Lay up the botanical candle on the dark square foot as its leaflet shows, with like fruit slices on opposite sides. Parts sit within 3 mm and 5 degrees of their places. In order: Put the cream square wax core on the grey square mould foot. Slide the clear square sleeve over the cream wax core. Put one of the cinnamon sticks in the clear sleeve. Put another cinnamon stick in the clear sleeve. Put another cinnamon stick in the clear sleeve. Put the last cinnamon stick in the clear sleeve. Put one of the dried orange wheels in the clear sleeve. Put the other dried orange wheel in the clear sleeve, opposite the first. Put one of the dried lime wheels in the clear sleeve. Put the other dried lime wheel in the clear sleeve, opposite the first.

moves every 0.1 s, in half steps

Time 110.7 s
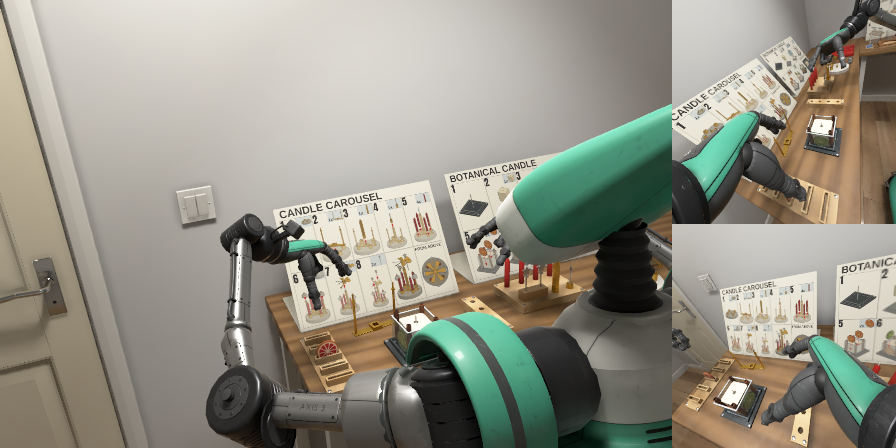C521 R570629529427564476468499595094t515492624i524600626m507601625r490540566l478539560e668640467 L485628501540592497451519415095t515508624i524399626m506398625r490460566l479461560e460625409

hold
hold
hold
hold
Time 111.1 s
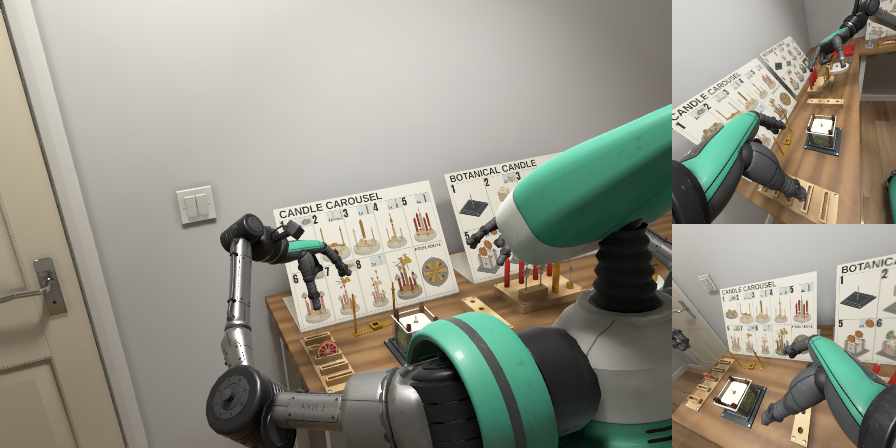C521 R570629529427564476468499595094t515492624i524600626m507601625r490540566l478539560e668640467 L485628501539592497451518415095t515508624i524399626m506398625r490460566l479461560e460625409

hold
hold
hold
hold
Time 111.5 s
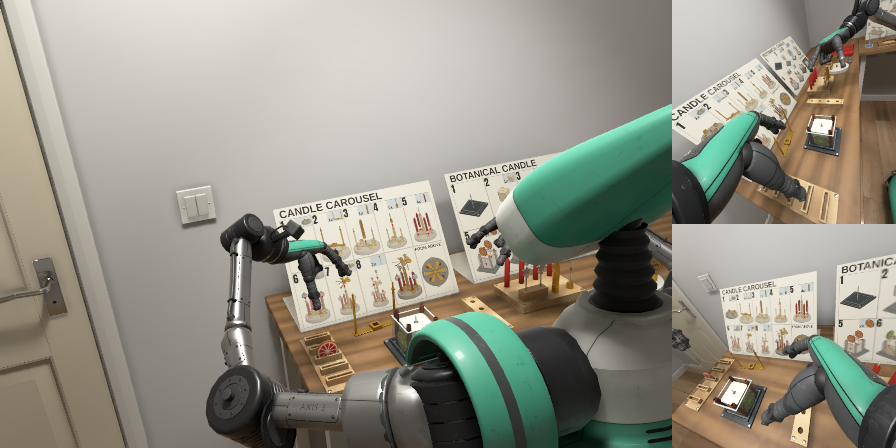C521 R570629529427564476468499595094t515492624i524600626m507601625r490540566l478539560e668640467 L485628501539592497451518415095t515508624i524399626m506398625r490460566l479461560e460625409

done
